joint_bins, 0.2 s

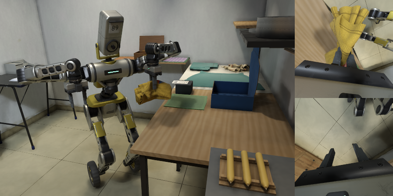R joints 123 72 -101 126 -70 100 -135, 324 -280 882, 0 0 -100, -17 99 0, 59. L joints 119 29 -97 90 115 -97 -30, 444 110 936, 0 0 -100, -100 0 0, 15. Torso joints 221. Base. Camera 1497 -471 1307, -84 43 -34, 47 88 -4

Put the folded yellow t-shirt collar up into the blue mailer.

128 128 128 128 128 128 128 138 128 128 128 128 128 128 128 20 128 125 128 154
